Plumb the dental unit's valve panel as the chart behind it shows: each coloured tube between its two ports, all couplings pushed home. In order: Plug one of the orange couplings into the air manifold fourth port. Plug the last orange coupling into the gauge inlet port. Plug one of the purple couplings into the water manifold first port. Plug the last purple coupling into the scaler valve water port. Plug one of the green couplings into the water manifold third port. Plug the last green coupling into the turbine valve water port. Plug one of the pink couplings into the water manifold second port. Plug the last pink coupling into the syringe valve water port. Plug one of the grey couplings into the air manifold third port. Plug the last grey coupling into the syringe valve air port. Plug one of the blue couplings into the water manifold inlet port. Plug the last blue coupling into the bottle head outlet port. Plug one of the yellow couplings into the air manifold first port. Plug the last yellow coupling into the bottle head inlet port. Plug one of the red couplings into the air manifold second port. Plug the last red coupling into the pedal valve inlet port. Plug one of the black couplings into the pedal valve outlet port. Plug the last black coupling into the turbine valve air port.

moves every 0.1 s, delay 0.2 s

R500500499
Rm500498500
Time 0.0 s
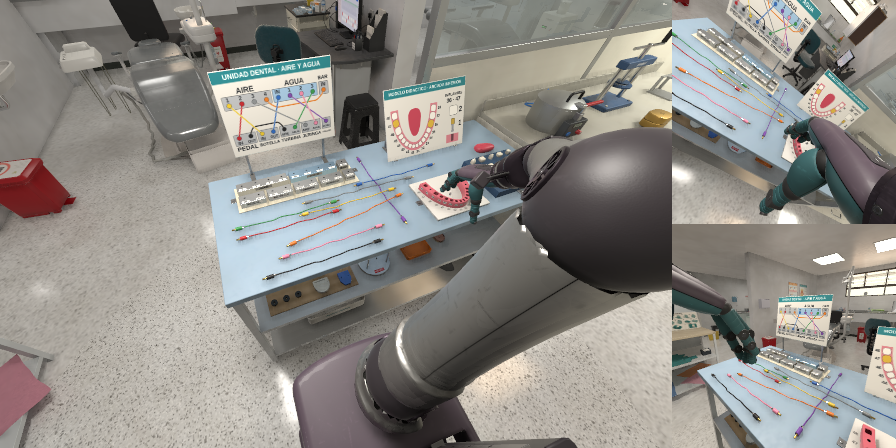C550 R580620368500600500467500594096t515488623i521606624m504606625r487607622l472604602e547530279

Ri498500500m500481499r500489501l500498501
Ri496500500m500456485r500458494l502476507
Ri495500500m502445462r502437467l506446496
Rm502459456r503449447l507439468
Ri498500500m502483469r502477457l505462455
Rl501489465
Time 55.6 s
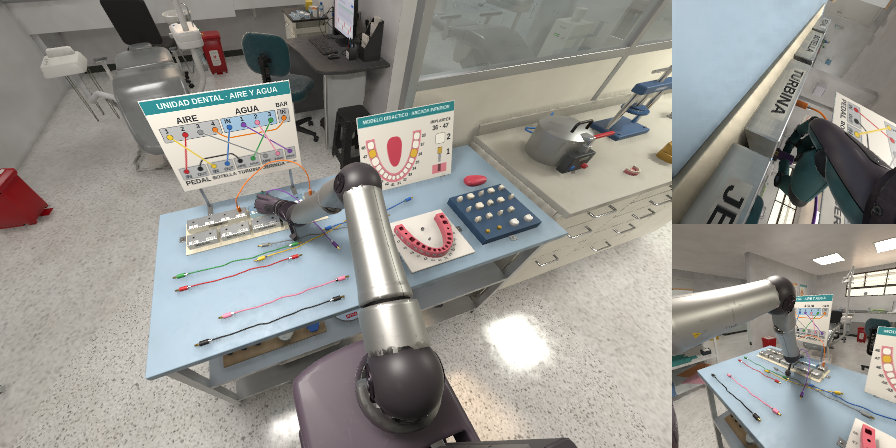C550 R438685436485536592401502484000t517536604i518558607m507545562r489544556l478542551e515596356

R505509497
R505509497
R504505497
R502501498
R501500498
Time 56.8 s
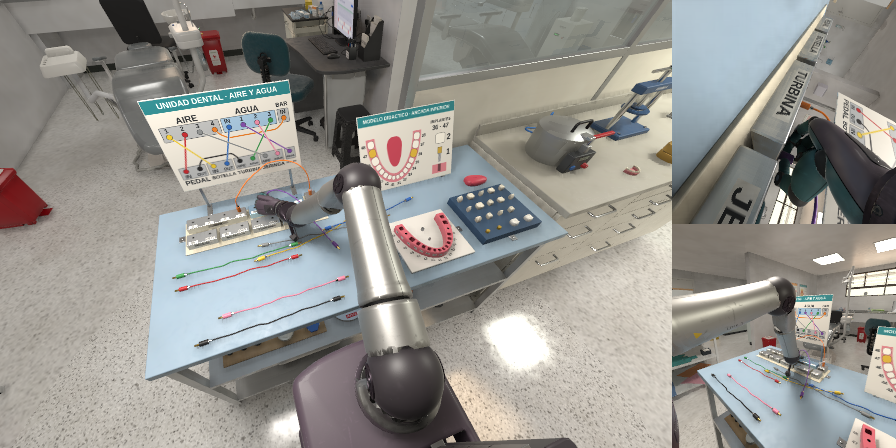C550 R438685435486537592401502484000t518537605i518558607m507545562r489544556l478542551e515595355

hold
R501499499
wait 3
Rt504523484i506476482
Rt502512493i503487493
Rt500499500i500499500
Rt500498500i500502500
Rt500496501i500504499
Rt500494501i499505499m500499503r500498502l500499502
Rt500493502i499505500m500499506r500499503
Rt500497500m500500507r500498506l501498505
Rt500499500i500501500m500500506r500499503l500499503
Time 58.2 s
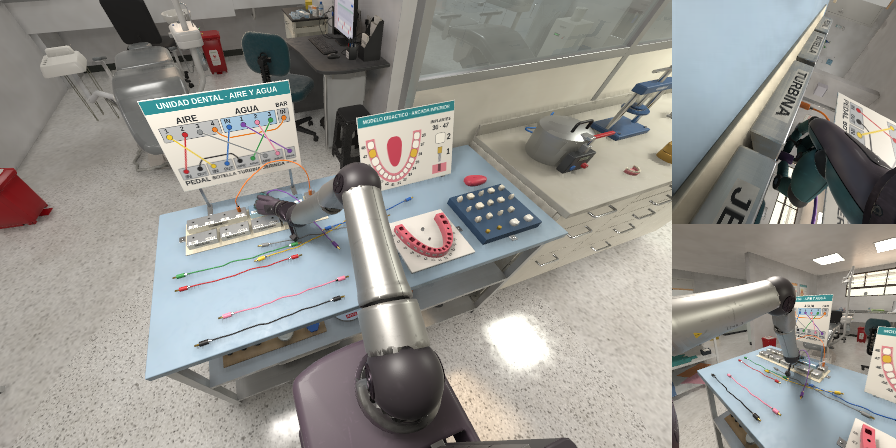C550 R438685435486538592401503484008t517531606i518564607m507545564r490542557l478541552e515595355

R502497495m500499505r501497504
R503493489m500499504r501498504l501499503
R505483481
R507471474r500500502l501499503
R510456470495503498500m499500501r500501501l500500502
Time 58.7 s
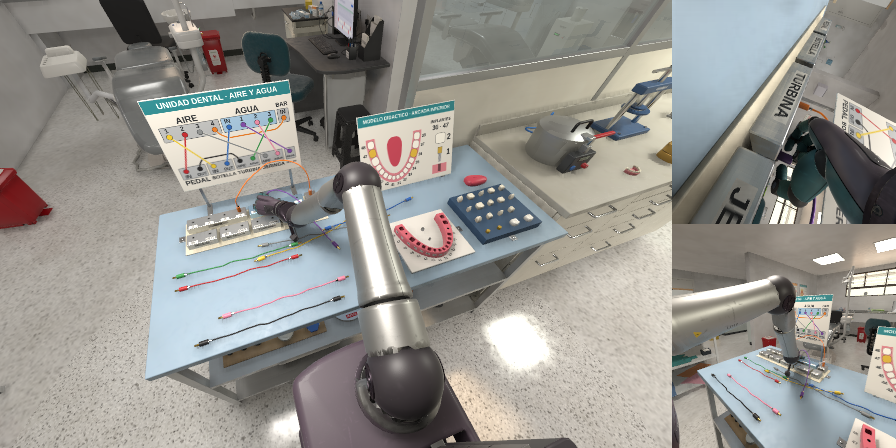C550 R438684433486537592401502484011t517529606i518566607m507544573r490539564l479539557e515592354

R513443469487508495500
R519433470477513492500m500500501r500501501
R526429470469517491500t500499500i500501500
R537431470462517492500
R548436470458515493500
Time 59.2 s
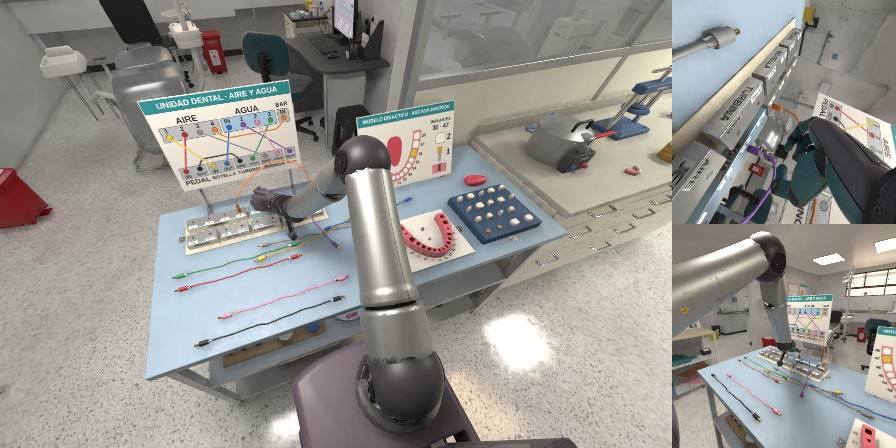C550 R443665422496551586401506492011t517529606i518566607m506543574r491540566l479539560e516563340

R561447470456510495500e563471475
R570459470456503496500e567489487
R575477469456495498500e564506500
R576496470456488499500
R571517474458482499500
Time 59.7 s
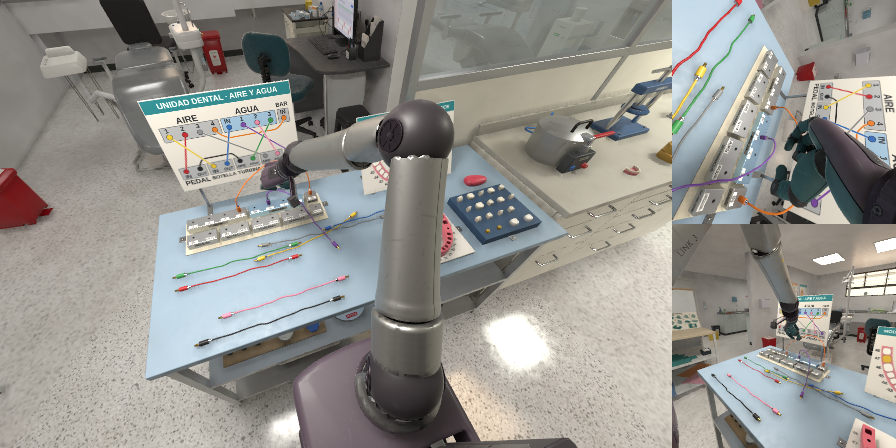C550 R465645408513589543401514501012t517528606i518567607m506544574r491540566l479539560e538551330

R562535479460477498500
R549548483462474496500
R537556486464472494500
R526558489468472493500
R518557491472473492500
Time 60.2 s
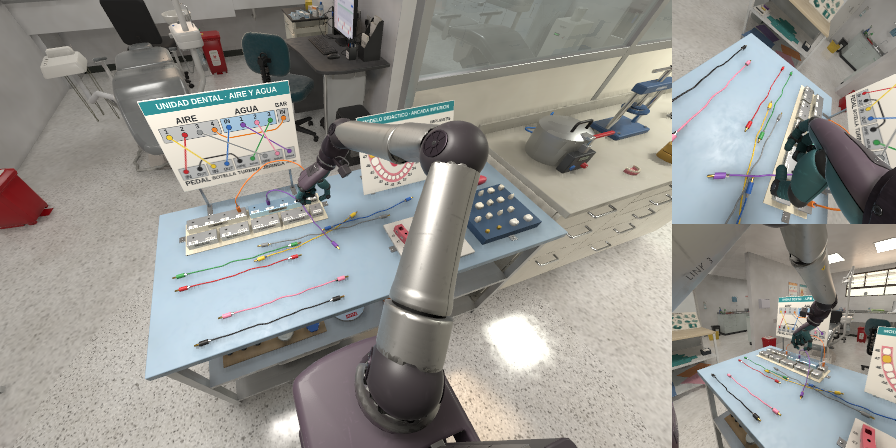C550 R490655397512599493406509467012t517528606i518567607m506544574r491540566l479539560e548571344

R513553493478478492500
R509549494485484494500
R506542495491490496500
R504534496
R502523498
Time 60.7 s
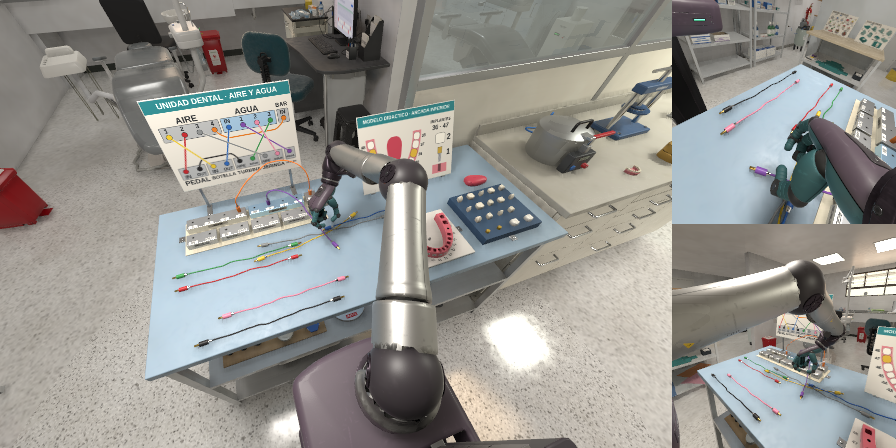C550 R498677393527590467422500437012t517528606i518567607m506544574r491540566l479539560e536598357

hold
hold
hold
hold
R503507495t500502500i500498500
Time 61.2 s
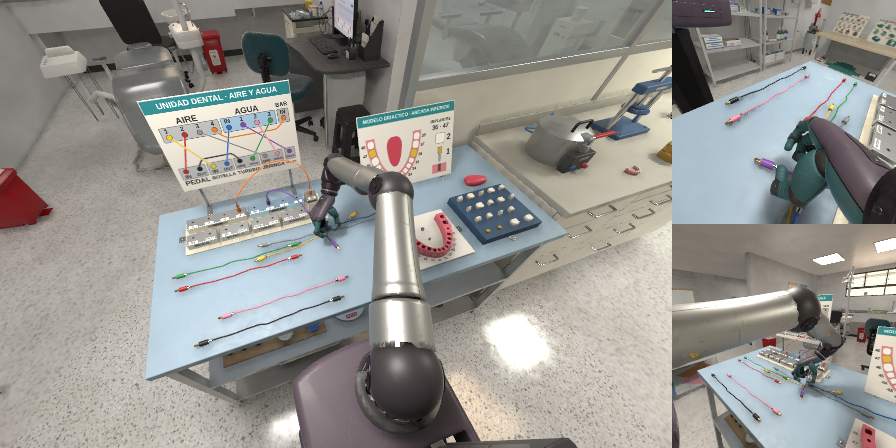C550 R498684392529589465424500435012t517528606i518567607m506544574r491540566l479539560e534603358

R506514491t500503499i500497499m500500499r500500499l500500499
R509521488t500503500i500497500m499500500r499500500l501500500
R510523488t500503499i500497499m500500499r500500499
R509523489t500501501i500499501m500500501r500500501l500500501
R507520492t500502499i500497499m500500499r500500499l500500499
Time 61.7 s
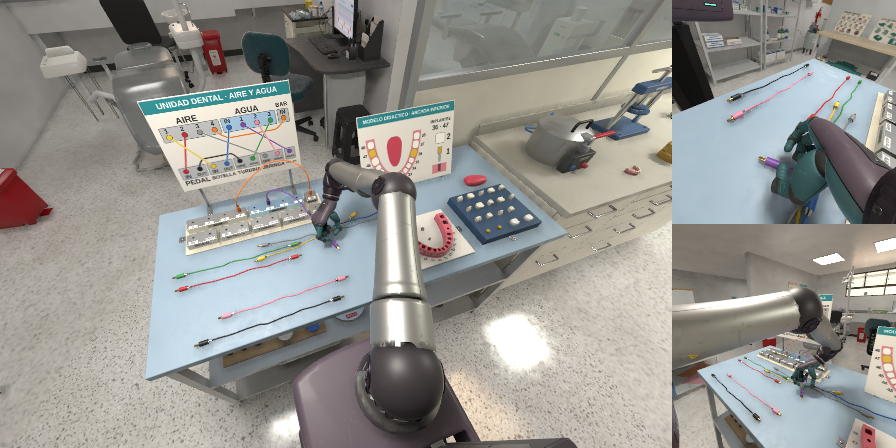C550 R500690390529589465424500435008t517531606i518564607m506543574r490540566l479539559e536604358

R505516495501500499500t500499501i500500501m500500501r500500501l499500500
R503512497l501500500
Rt500499501m500500501l500500501
R500503498
hold
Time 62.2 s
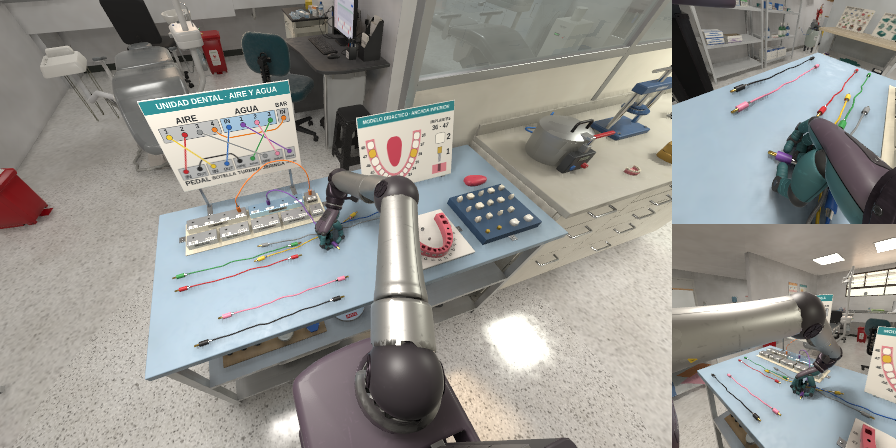C550 R502696388530589466424501435007t518531606i518563608m506543574r490540566l479539560e537606358

Rt500505500i500495500
hold
hold
Rt500498500i500500501
Rt500502498i501497498m500500499r500500498l500500499
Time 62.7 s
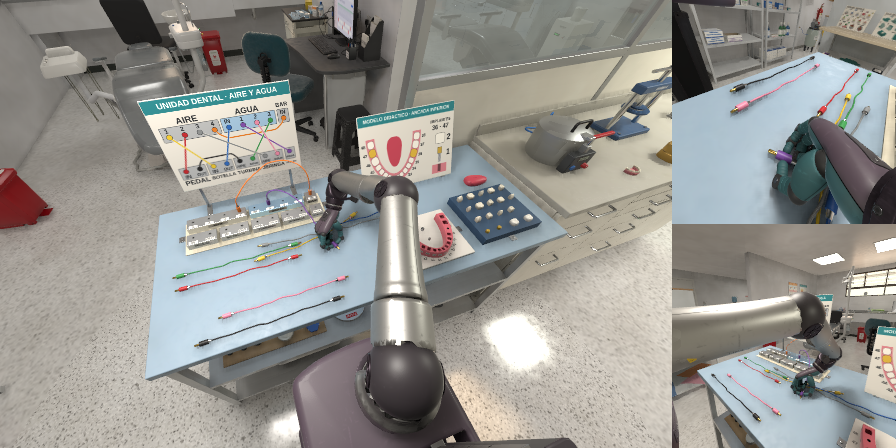C550 R502696388530589466424501435002t518534607i518560608m506543574r490540567l478539560e537606358

Rt500507496i501493496m500500497r500500497l501500497
R501502499t501510495i502491495m500500497
Rm500500497r500500497l501501497
Rt500509496i501491497m500500497r500500497l501500497
Rm500500497
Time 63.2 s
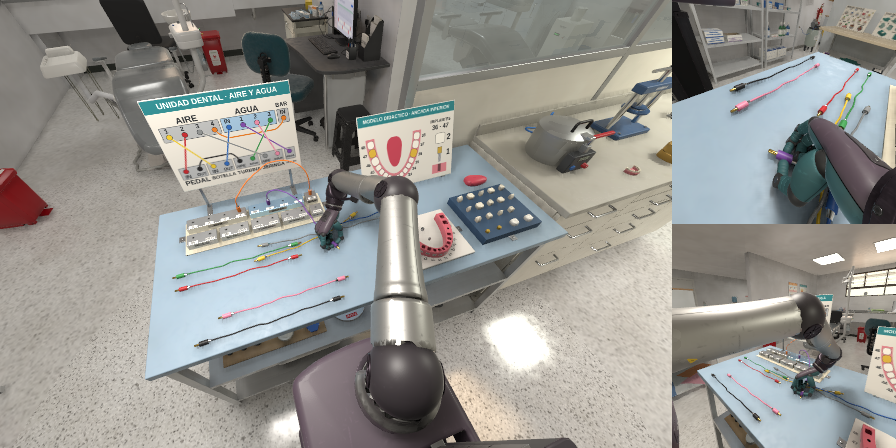C550 R502697388530589466424501435001t518535605i519558606m506543571r490540563l479539557e537606358

Rm500500497r500500497l500500498
Rt501509496m500500497l500500498
Rm500500497r500500497l500500498
hold
Rm500501497r499501498l500501498
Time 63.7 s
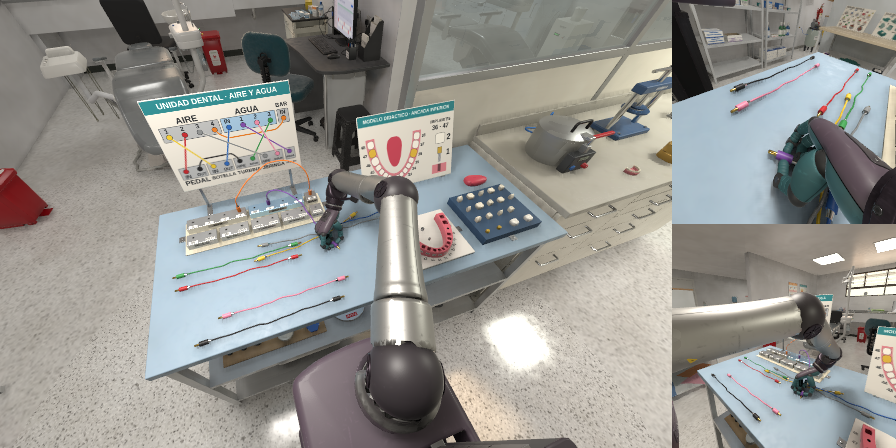C550 R502697388530589466424501435001t518535605i519558606m506543566r491540559l479539553e537606358

hold
hold
Rm500501499r500501499l500501499
hold
hold
Rr500502499l500501500
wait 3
R500493499
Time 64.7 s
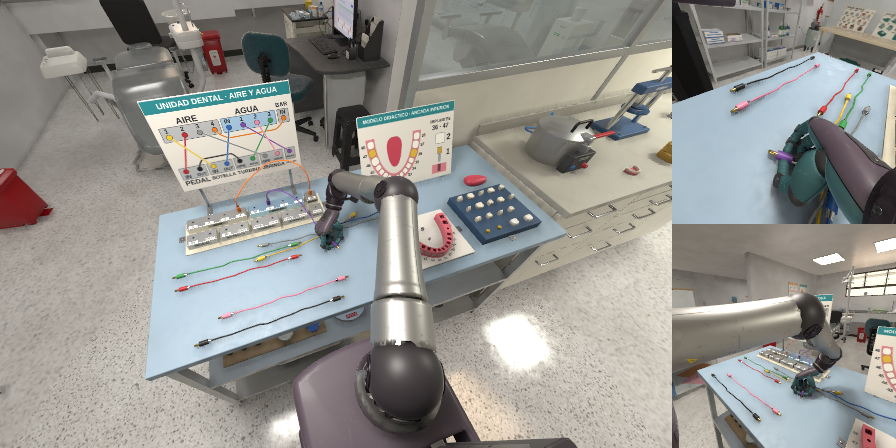C550 R502697388530589466424501435001t518535605i519558606m506545563r490543556l478542551e537606358

R499484500501501500500t501514493i502487493
R497472501507502499500t501516491i503485491
R495464503514504497500t501513494i501487493
R493462505525506495500t502509496i497492496l500500499
R490465508534507494500t503508497i498493497
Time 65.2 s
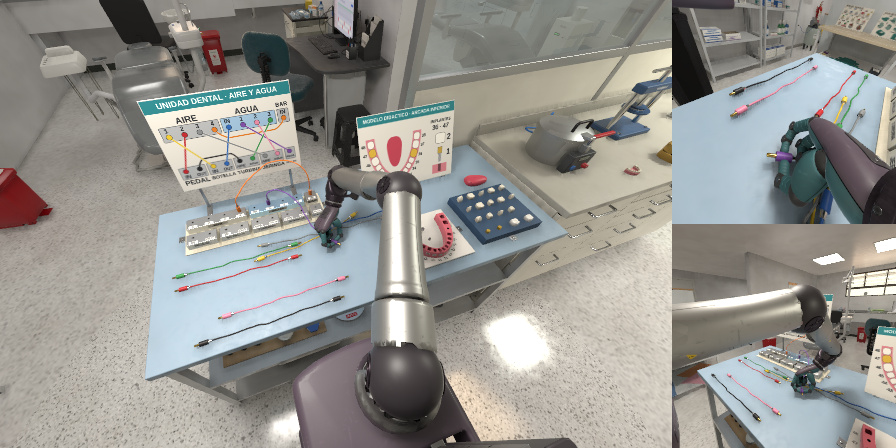C550 R501690388530591471423505437001t516535605i522557607m506545563r490543556l478542551e539598356

R487468511541507495500t504509496i499492495e507422466
R484471514544506497500t503511495i502489494l501500500e501428463
R481474518546505501500t502513493i502488492e498437462
R479477522546503506500t502515492i502486492
R478482525545502512500t502516491i503485490
